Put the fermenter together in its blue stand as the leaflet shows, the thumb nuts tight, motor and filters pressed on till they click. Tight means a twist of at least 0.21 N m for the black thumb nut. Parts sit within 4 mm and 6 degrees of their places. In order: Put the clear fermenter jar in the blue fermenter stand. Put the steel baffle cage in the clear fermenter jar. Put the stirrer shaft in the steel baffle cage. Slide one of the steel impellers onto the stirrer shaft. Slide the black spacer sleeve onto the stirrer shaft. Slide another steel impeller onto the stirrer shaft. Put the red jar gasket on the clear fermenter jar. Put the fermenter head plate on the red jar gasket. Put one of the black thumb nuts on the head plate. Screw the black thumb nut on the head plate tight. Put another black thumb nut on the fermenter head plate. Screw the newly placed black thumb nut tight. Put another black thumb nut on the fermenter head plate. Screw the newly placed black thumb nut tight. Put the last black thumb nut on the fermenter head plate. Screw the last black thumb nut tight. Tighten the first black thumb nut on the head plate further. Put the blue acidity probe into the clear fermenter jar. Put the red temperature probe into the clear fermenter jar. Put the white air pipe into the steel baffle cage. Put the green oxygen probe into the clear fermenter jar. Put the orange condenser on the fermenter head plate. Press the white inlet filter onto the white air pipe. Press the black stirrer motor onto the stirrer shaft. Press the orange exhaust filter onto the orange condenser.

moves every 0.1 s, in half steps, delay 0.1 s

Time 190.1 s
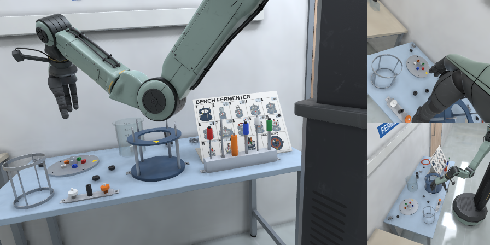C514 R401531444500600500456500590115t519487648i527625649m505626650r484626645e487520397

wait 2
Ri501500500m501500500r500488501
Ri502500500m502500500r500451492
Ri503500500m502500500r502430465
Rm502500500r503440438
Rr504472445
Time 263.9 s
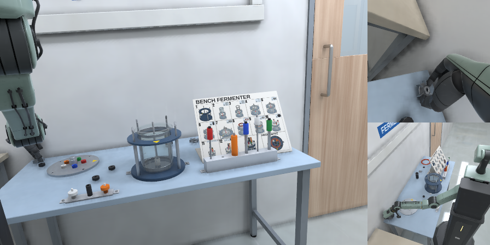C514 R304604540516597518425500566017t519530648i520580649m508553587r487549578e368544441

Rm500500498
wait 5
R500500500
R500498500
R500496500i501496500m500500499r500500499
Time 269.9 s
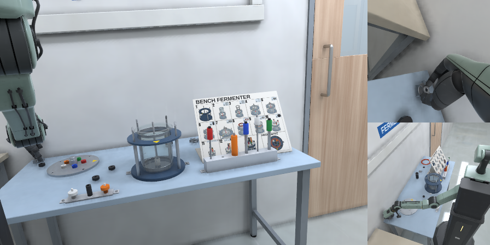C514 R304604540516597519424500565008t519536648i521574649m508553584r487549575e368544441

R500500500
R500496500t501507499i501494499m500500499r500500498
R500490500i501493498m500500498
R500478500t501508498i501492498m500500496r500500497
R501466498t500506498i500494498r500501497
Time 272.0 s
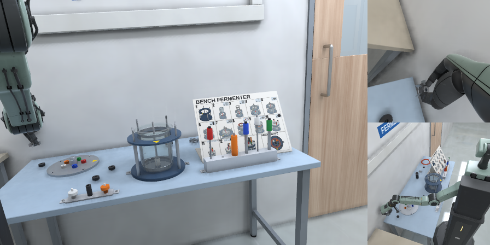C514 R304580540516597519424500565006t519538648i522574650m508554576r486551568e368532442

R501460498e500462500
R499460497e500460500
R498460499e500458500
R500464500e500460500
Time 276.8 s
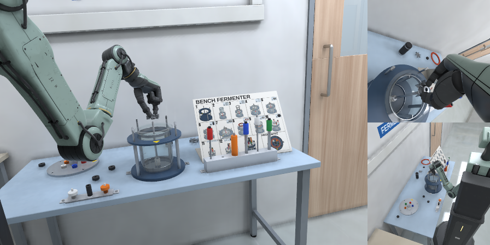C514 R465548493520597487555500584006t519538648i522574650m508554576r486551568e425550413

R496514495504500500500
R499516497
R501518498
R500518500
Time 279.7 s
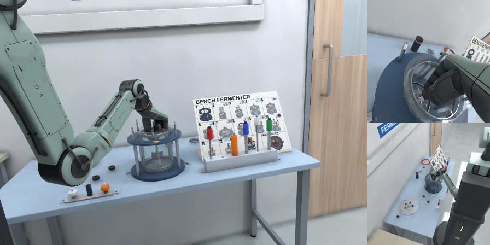C514 R465577492495600503555500584000t520546648i522565648m508553584r487548574e423557392

Rt500499500i500501500m500500502r500500502
hold
Rt500499500
Ri500501500
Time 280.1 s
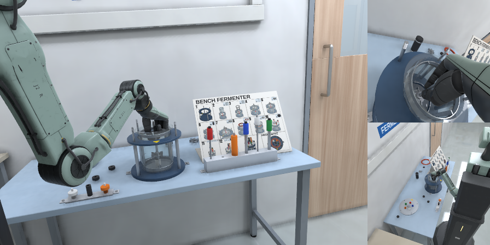C514 R465578492495600503555500584000t520544648i522567649m508553585r487548575e423557392

R500500500t500498500i500503500
Rt500491499i499509500m500500501r500500502
Rt499487500i498514501m500500503r500500503
Rt499490500i498510501r500500504
Rt500496501
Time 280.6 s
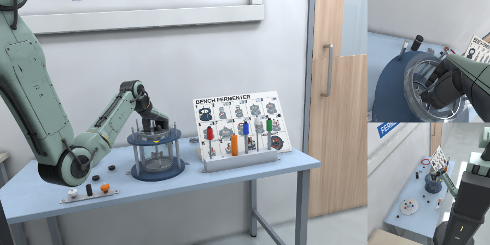C514 R465578492496600503555500584009t520536648i521575649m508553587r487548577e423557392

Rm500499501r500500502
Rm500499501r500500502
hold
Rr500501501
hold
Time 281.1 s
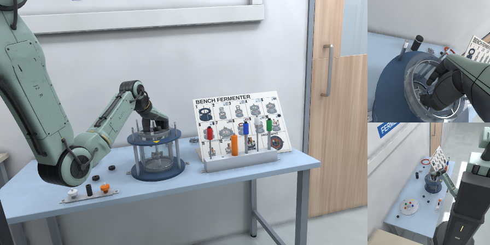C514 R465578492496600503555500584015t520532649i520580650m508552589r487548580e423557391

R502496501
R502478501
R500458500
R500438500
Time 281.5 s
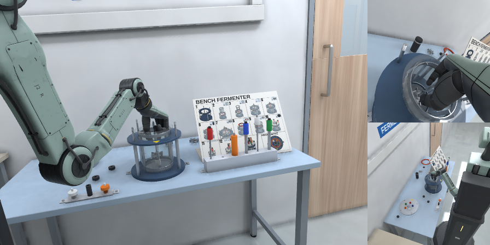C514 R465575492496600503555500584015t520532649i520580650m508552589r487549580e423557392

R500422500
R500416500r500500499
R497416501
R481426494
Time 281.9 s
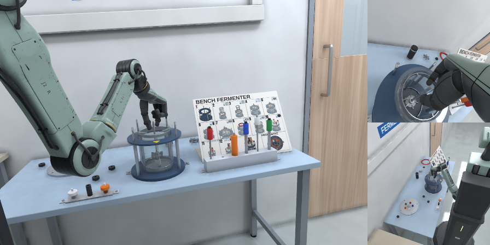C514 R465558492496600503555499584015t520532649i520580650m508552589r487549580e426554400

R461442484
R435472472498500499500
R416500461497500498500
R411522454497500498500
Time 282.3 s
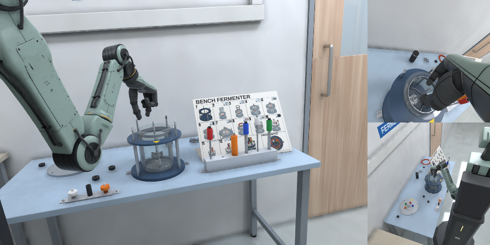C514 R454548488497600503555499583015t520532649i520580650m508552589r487549580e426553404

R419532449
R426542444497500501500
R432550441497500501500
R440556440498500499500
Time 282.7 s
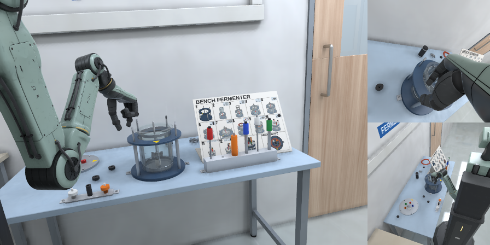C514 R437556476498600502555500583015t520532649i520580650m508552589r487549580e417558389

R443558438
R446560437
R448560438
R448560438497498501500
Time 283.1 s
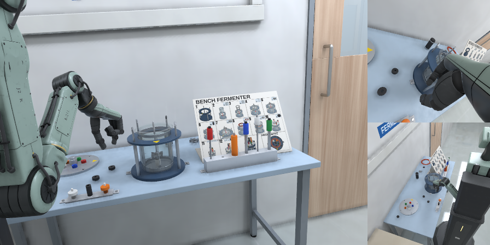C514 R424569462499600501555499583015t520532649i520580650m508552589r487549580e414559365

R448560438
R450558442500500500500
R456552447500500500500
R465540460
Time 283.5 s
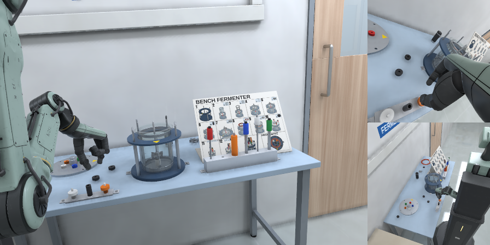C514 R413581449500600501555499583015t520532649i520580650m508552589r487549580e421555344

R476528473
R487514486
hold
hold
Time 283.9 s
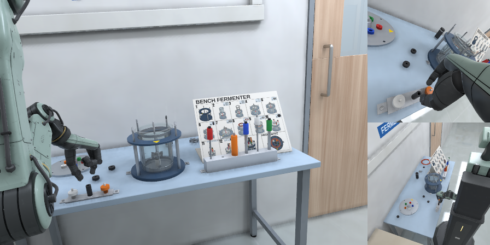C514 R409587443500600501555499584015t520532649i520580650m508552589r487549580e428552339

hold
R499516502
R499534502
R499544502
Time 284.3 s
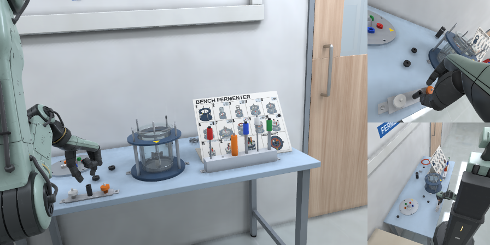C514 R409589444500600500555500584015t520532649i520580650m508552589r487549580e428552339

R500546500
R501538498
R501528498
R500514500
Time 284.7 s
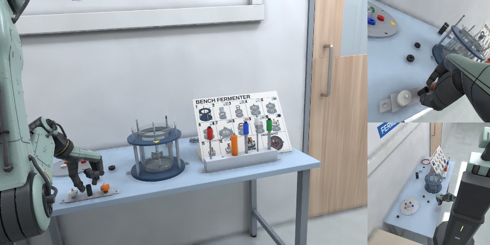C514 R409598444500600500555500584015t520532649i520580650m508552589r487549580e428552337

R500504500
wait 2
Rt499504500i500499501
Rt499505500i500497501
Rt499505500i500496500
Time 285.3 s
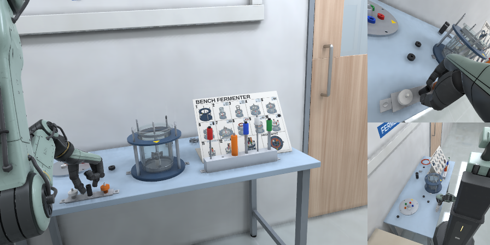C514 R409599444500600500555500584013t520534649i520580650m508552589r487549580e428551336

Rt500505500i501493500
Rt500505500i501494500
Rt501505500i501495500
Rt500501499i500498499
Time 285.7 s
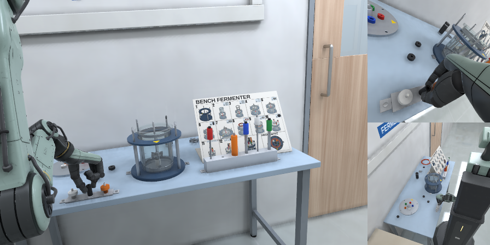C514 R409599444500600500555500584004t519539649i521574651m508552589r487549580e428551336

Rt501505498i501494498m500500499r500500499
Rt501510497i501489497m500500496r500500496
Rt501513496i502487496
Rm500500496r500500496
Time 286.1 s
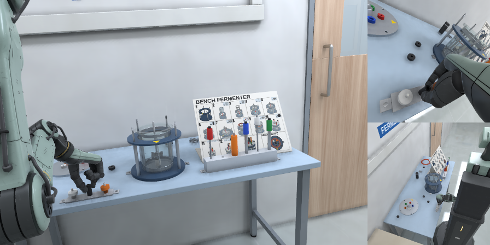C514 R409599444500600500555500584003t520540648i521572650m508552587r487549577e428551336

Rt501513496m500500496r500500497
Rm500500496r500500497
Rm500500496r500500497
Rm500500496r500501497
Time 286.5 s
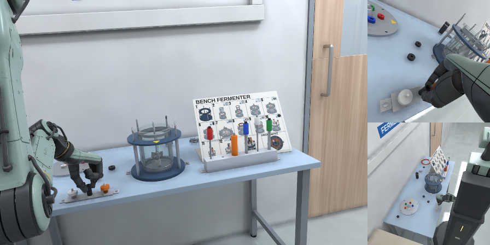C514 R409599444500600500555500584002t520541648i521572650m508553582r487549573e428551336

hold
Rm500500497r500501497
hold
R500490500m500501497r500501498
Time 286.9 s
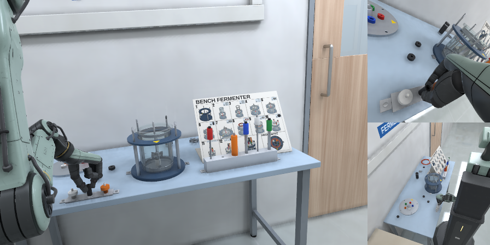C514 R409599444500600500555500584002t520541648i521572650m508553578r487550569e428551336

R500474500
R502454504r500502499
R507434511
R522426526
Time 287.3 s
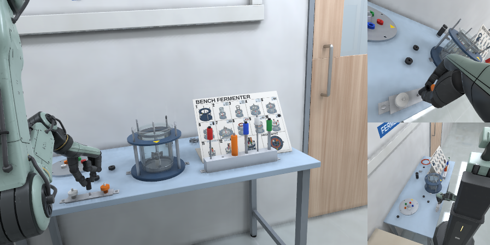C514 R409592444500600500555500584003t520541648i521572650m508554576r487552568e428552337

R539430545
R550434558
R554434563
R554434563
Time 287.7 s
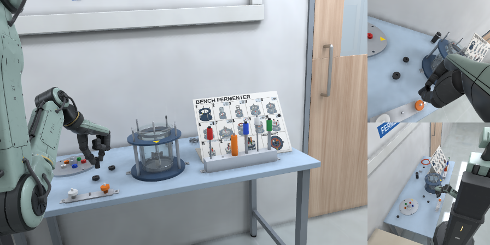C514 R418576455499600500555500584003t520541648i521572650m508554576r487552568e418556348

R554434563
R554434563
R557434562
R558436563
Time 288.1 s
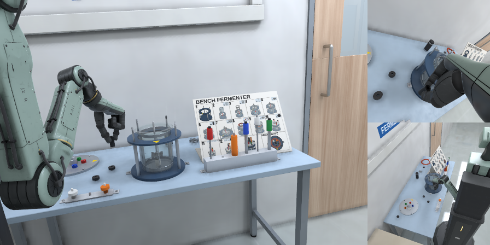C514 R430561469499600500555500584003t520541648i521572650m508554576r487552568e414559372

R564440562
R570448558
R579458554
R585468548
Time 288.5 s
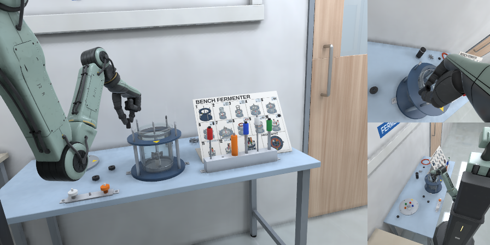C514 R445549482499600500555501584003t520541648i521572650m508554576r487552568e419556396

R585478541
R575488534501502498500
R558494524
R536498514
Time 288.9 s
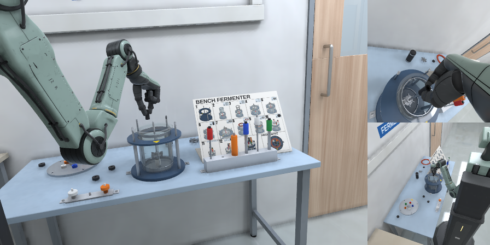C514 R462545491499600499555501583003t520541648i521572650m508554576r487552568e428551409

R516500504501500498500
hold
hold
hold
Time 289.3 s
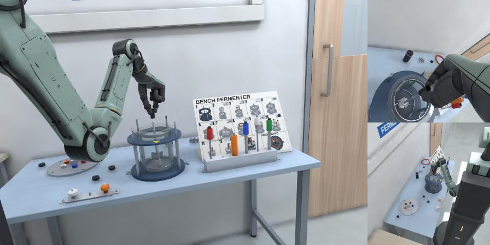C514 R466545492500600500555500583003t520541648i521572650m508554576r487552568e430550411

R499510497504500500500
R499518495507500499500
R499518495
R499516497
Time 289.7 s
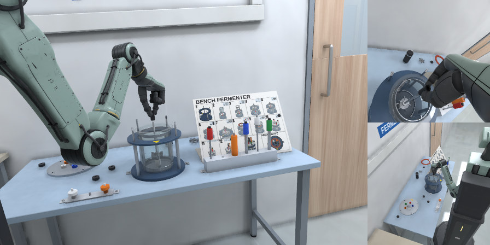C514 R466547492500600503555498583003t520541648i521572650m508554576r487552568e429551408

R500520500
R500520500
R500512500
hold
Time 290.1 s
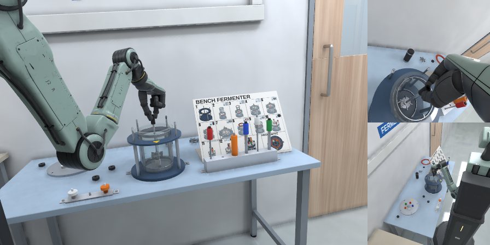C514 R466551492500600503555498583003t520541648i521572650m508554576r487552568e428553405

hold
R500516500
R500534500
R498544499497500501500
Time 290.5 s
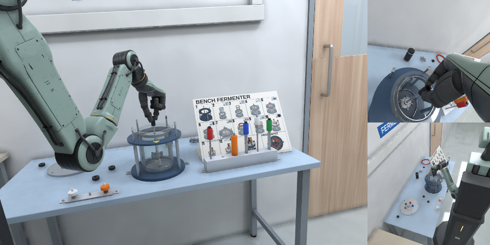C514 R466554492500600503555498583003t520541648i521572650m508554576r487552568e427553403

R499546502
R498550503498500499500
R499556502498500499500
R500558500498500499500
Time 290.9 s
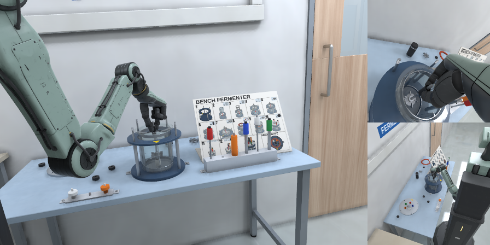C514 R465564492500600501555500584003t520541648i521572650m508554576r487552568e425555399

R498558499
R498550499
R498540499
R500520500
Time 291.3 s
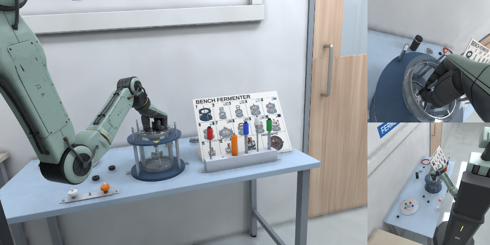C514 R465576492500600500555500584003t520541648i521572650m508554576r487552568e423556393

hold
hold
R500500500t501509498i502491497
Rt500503499i500497499
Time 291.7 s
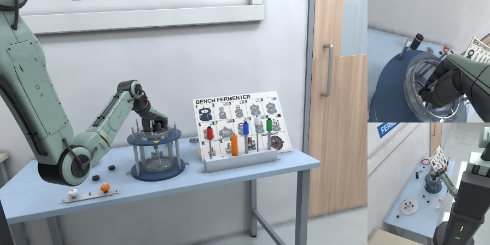C514 R465578492500600500555500584003t520541648i521572650m508554576r487552568e422557392

Rt500499500i500501500
hold
Rt500499500i500501500
hold
Rt500497500i499503500
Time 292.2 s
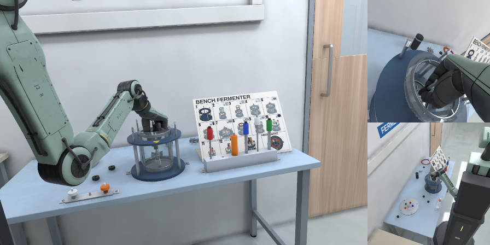C514 R465578492500600500555500584006t519539648i521574650m508554576r487552568e422557392

Rt500495500i499505500m500499503r500498503
Rm500499505r500497507
Ri500502500m500497507r500497508
Rm500500508r500498507
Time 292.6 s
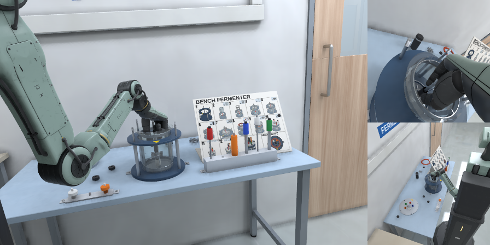C514 R465578492500600500555500584012t519534648i520579650m508552579r487550572e422557392

Rr500499505
Rm500500504
Rm499500503r500500502
R500496500m499500503
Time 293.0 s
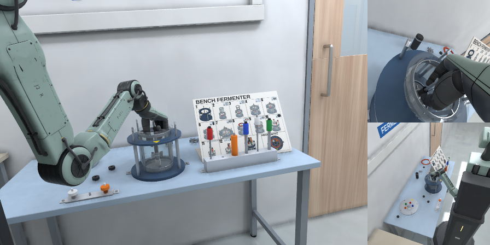C514 R465578492500600500555500584012t519534648i521579650m508552587r487548579e422557392

R500476500
R500452500m500501502
R500432500
R500418500
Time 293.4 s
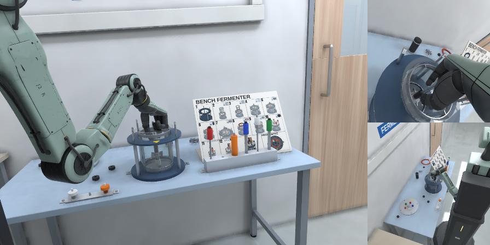C514 R465571492500600500555500584012t519534648i521579650m508552589r487548579e423556394

R500412500
R500414500
R500430500
R502450501
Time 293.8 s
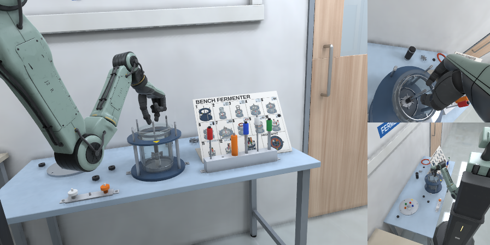C514 R465552492501600501555499583013t519534648i521579650m508553590r487548579e427553404

R500474500
R500492500
hold
hold
hold
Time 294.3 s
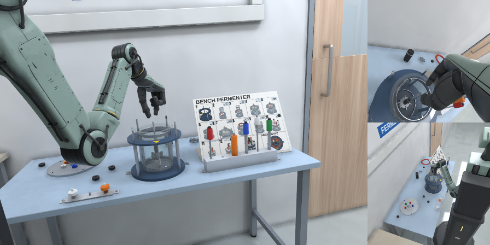C514 R465548492500600500555500584013t519534648i521579650m508553590r487548579e429551408

B505500500
B515500500
B525500500
B534500500
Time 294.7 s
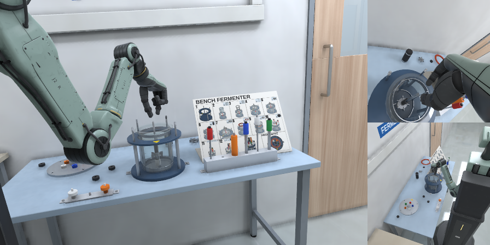C514 R469547493501600500555499583013t519534648i521579650m508553590r487548579e432551409

B543500500
B549500500
B554500500
B557500500
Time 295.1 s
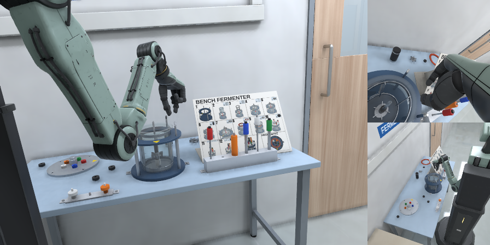C514 R489548496500600500555500583013t519534648i521579650m508553590r487548579e450551412

B558500499
B556500499
B553500500
B549500500
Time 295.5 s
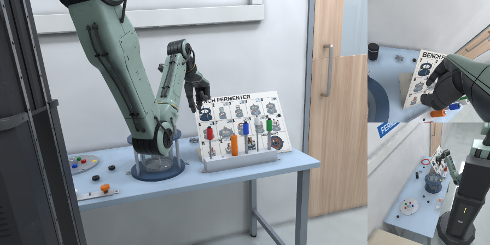C514 R514548501500600500555500583013t519534648i521579650m508553590r487548579e475551416

B543500499
B534500499
B524500500
B515500500
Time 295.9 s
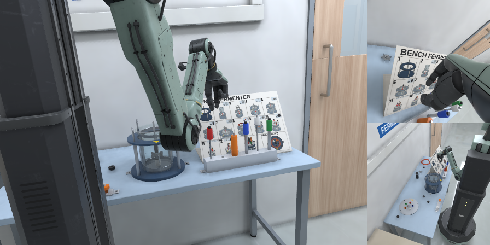C514 R532548504500600500555500583013t519534648i521579650m508553590r487548579e494551420

hold
hold
R501488519t500499500i499501500 B500500500
R504476541t500496500i499504500
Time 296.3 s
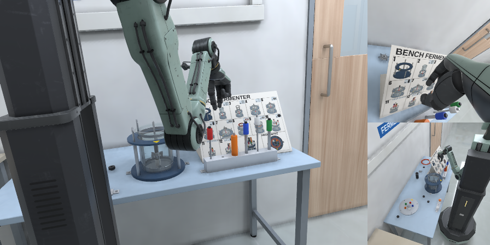C514 R534547505500600500555500583013t519534648i521579650m508553590r487548579e497551420

R509466565500502500500t500495500i499505500
R508458583500504500500
R501454591500504500500
R496456597500504500500
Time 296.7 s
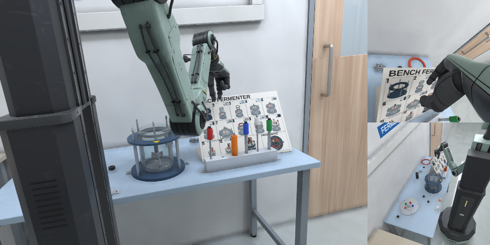C514 R536539520500600500557500582020t519529648i520583650m508553590r487548579e501544434

R489466600501504498500
R480480599503506499500
R471506596503508499500
R461530588503508499500
